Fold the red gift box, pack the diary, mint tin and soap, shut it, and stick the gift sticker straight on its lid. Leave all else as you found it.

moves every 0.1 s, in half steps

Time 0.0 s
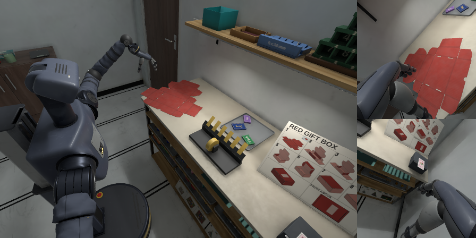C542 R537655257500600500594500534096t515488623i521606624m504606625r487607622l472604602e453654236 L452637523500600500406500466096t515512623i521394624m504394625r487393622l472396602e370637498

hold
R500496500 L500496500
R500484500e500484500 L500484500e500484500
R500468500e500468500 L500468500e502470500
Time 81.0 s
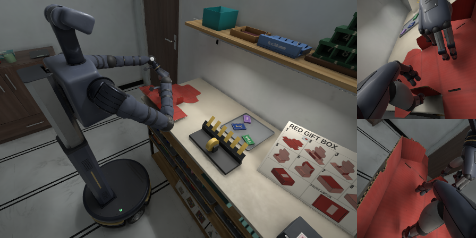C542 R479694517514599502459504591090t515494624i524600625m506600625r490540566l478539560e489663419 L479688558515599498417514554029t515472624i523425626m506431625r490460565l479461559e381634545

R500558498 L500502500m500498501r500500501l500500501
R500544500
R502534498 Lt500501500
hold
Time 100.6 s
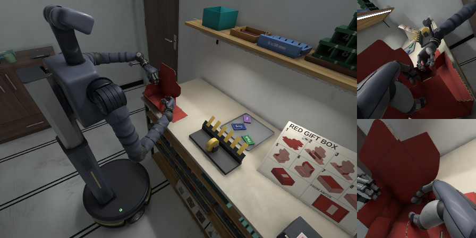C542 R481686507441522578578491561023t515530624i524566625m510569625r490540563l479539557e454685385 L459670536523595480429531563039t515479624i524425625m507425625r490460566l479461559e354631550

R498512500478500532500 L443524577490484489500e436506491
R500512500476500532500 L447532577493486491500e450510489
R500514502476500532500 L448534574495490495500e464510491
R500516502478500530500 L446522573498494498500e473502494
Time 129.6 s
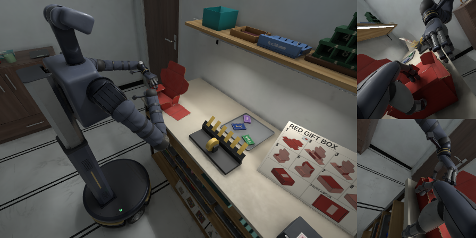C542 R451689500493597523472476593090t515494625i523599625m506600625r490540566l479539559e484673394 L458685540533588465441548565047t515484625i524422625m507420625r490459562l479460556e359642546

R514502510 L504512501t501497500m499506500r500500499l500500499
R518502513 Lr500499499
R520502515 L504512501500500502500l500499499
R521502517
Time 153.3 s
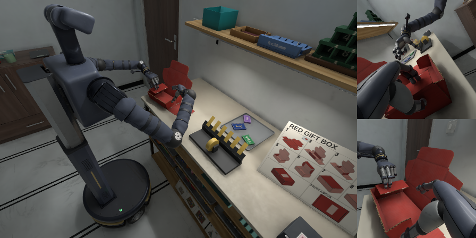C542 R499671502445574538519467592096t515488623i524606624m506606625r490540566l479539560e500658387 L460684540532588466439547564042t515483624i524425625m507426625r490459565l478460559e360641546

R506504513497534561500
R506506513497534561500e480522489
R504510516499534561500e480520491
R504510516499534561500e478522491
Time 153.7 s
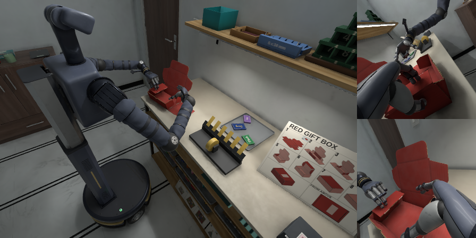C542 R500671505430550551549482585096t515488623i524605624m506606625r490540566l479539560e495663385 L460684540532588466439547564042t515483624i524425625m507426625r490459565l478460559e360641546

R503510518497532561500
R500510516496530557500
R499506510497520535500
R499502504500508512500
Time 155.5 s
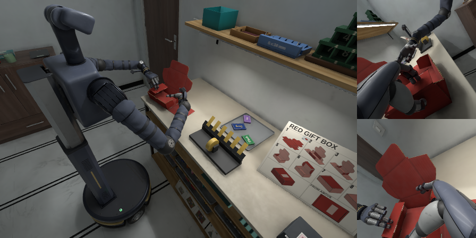C542 R500672509429519568570510571096t513470614i524605624m506606625r490540566l477544579e491667384 L460684540532588466439547564042t515483624i524425625m507426625r490459565l478460559e360641546

Rl500506507
Rl500506506
R498502500l501507506
R489512510503500504500l501508506
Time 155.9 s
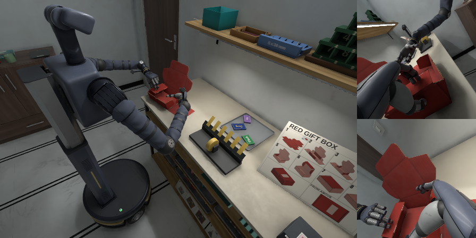C542 R500672509429519568570510571096t513470614i524605624m506606625r490540567l476551587e491667384 L460684540532588466439547564042t515483624i524425625m507426625r490459565l478460559e360641546

R478522517507502507500l500508505
R479526519507502509500l500509505
R486526514505500505500l500509504
R493516507l500509504
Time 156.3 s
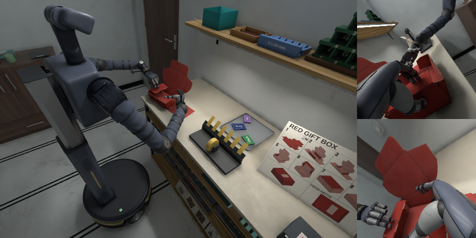C542 R496677513428512569570510571096t513470614i524605624m506606625r490540566l475562594e485672387 L460684540532588466439547564042t515483624i524425625m507426625r490459565l478460559e360641546

Rl500510503
Rl499510503
Rl499510502
Rl499511501
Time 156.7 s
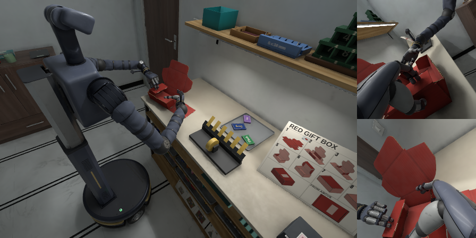C542 R496677513428512569570510571096t513470614i524605624m506606625r490540566l474574597e485672388 L460684540532588466439547564042t515483624i524425625m507426625r490459565l478460559e360641546

Rl499511501
Rl498511500
Rl498511499
Rl498509499
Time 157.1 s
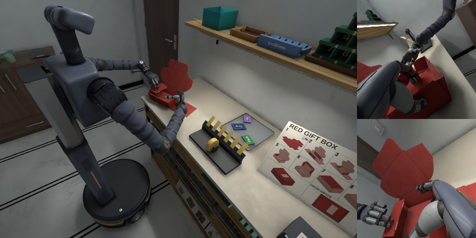C542 R496677513428512569570510571096t513470614i524605624m506606625r490540566l473585597e485672388 L460684540532588466439547564042t515483624i524425625m506426625r490459565l478460559e360641546

Rl499505501
Rl500498503
Rl497495504
Rl496495504
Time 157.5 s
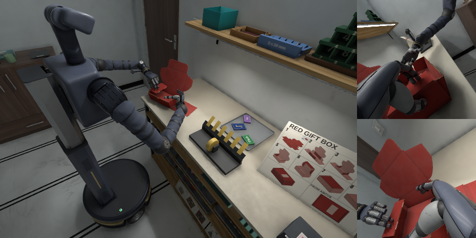C542 R496677513428512569570510571096t513470614i524605624m506606625r490540566l471587600e485672388 L460684540532588466439547564042t515483624i524425625m506426625r490459565l478460559e360641546

Rl497490502
Rl499487501
Rl499487500
Rl501488499
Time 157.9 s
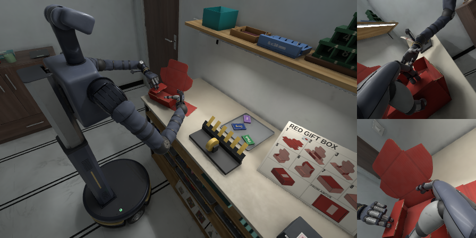C542 R496677513428512569570510571096t513470614i524605624m506606625r490540566l468572602e485672388 L460684540532588466439547564042t515483624i524425625m506426625r490459565l478460559e360641546

Rl503489498
Rl504490497
Rl504490496
Rl504491496
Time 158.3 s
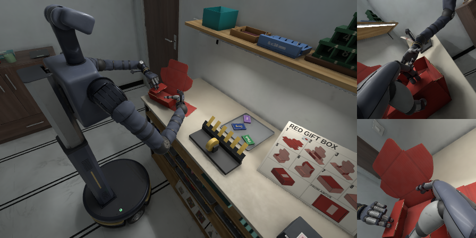C542 R496677513428512569570510571096t513470614i524605624m506606625r490540566l472559598e485672388 L460684540532588466439547564042t515483624i524425625m507426625r490459565l478460559e360641546

Rl503491495
Rl503491495
Rl503492494
Rl503492494
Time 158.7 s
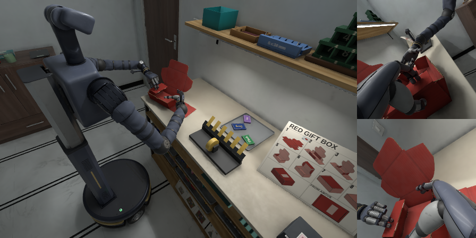C542 R496677513428512569570510571096t513470614i524605624m506606625r490540566l476548592e485672388 L460684540532588466439547564042t515483624i524425625m507426625r490459565l478460559e360641546

Rl503493493
Rl503494493
Rl503494493
Rl502495492
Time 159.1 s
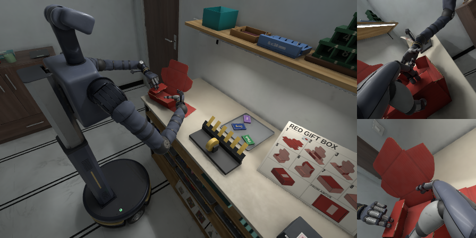C542 R496677513428512569570510571096t513470614i524605624m506606625r490540566l479540583e485672388 L460684540532588466439547564042t515483624i524425625m507426625r490459565l478460559e360641546

Rl502495492
Rl502496492
Rl502496492
Rl502497492
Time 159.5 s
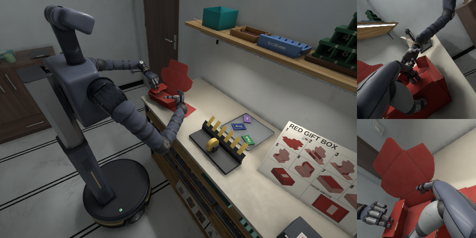C542 R496677513428512569570510571096t513470614i524605624m506606625r490540566l480535574e485672388 L460684540532588466439547564042t515483624i524425625m507426625r490459565l478460559e360641546

Rl502498492
Rl501498492
Rl501499494
R507498509500494502500l500501495 L500502498500494500500
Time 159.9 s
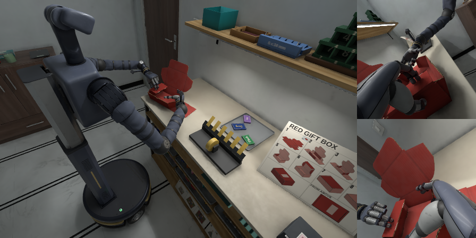C542 R496677513428512568569510571096t513470614i524605624m506606625r490540566l481532564e485672388 L460684540533588466439547564042t515483624i524425625m507426625r490459565l478460559e360641546

R515492516502488502500l500502496 L499502496500490500500
R513496516502488502500 L499502496500486500500
R505506509 L499502496500486500500
R501510504500498500500 L499500496500490500500
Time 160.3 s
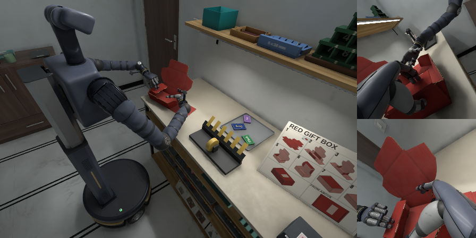C542 R498677515424511564565511576096t513470614i524605624m506606625r490540566l481534561e485672394 L460684539536588469434547558043t514483624i524425625m507426625r490459565l478460559e355642546

hold
hold
hold
R509500493
R516500487
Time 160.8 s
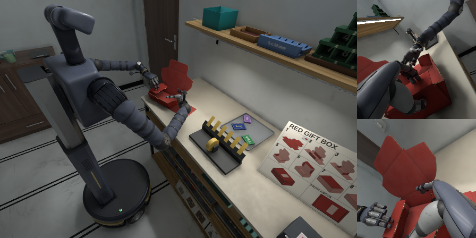C542 R498678515423511563564510576096t513470614i524605624m506606625r490540566l481534561e485672394 L460684539536588469433547557043t514483624i524425625m507426625r490459565l478460559e355642546

R514506488
R505512495
R500514498
R497512496
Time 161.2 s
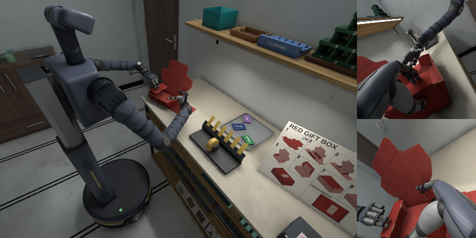C542 R500679513423511563564510576096t513470614i524605624m507607625r490540566l481534561e485672393 L460684539536588470433547557043t514483624i524425625m507426625r490459565l478460559e355642546

R495514493
R491516491
R486514490
R486514488
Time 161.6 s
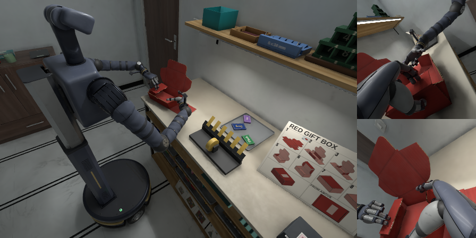C542 R499680512424511564565509576096t513470614i524605624m510607625r490540566l481534561e483673392 L460684539536588470433547557043t514483624i524425625m507426625r490459565l478460559e355642546

R484514490 Lt501499500
R483514492
R479516495
R479516497
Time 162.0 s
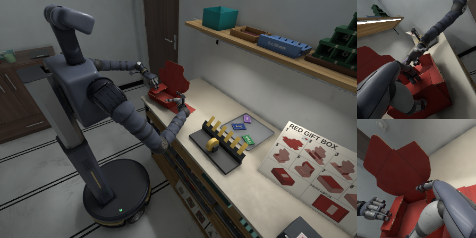C542 R496681510424511564565508576096t513470614i524605624m510607625r490540566l481534561e482674390 L460684539536588470433547557043t515484624i524425625m507426625r490459565l478460559e355642546

R482516501
R486514502
Rl500500499
hold
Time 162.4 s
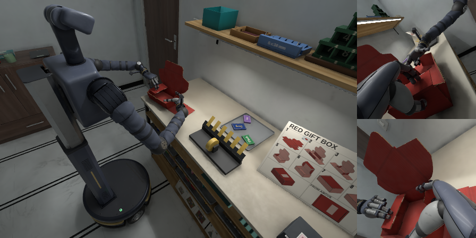C542 R494681511424511564565508576096t513470614i524605624m511607625r490540566l481534561e481675389 L459684539536588470433547557044t515484624i524425625m507426625r490459565l478460559e355642546

Rm496501501
Rl501500500
Rm496500500
R494518499
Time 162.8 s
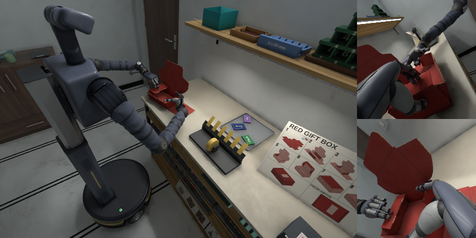C542 R494681511424511564564508576096t513470614i524605624m511607625r490540566l481534560e481675389 L459684539536588470433547557044t515484624i524425625m507426625r490459565l478460559e355642546

R494522499
R494524499
R493526497 L502502500
R491526493
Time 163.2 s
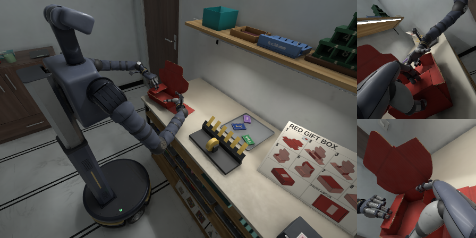C542 R494682511424511564564507576096t513470614i524605624m513606625r490541566l481534560e480675390 L459683539536588470433547557044t515484624i524425625m507426625r490459565l478460559e355642546

R489526492
R486526490m493500501
R484526490l500500501
R489526492
